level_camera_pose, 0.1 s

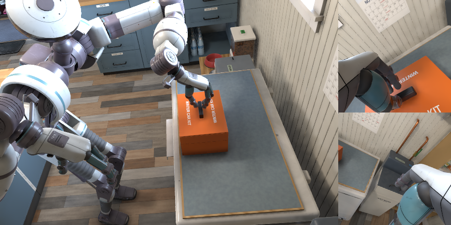R -299 601 427, 0 100 -1, 98 0 -19, 119, tips 21 -14 152, 30 130 154, 6 130 155. L 27 831 900, 5 100 -1, -100 5 -4, 15, tips 21 -39 153, 34 -74 155, 9 -75 154. Base. Camera 1018, -9 69 72, 99 13 0
R425650357500600499598500481119t500500500i500500500m500500500 L507708475505600499400505496015t500500500i500500500m500500500 B500500500

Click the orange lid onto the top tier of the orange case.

L504699475504600499400504496022t500505500i500493500m500495500
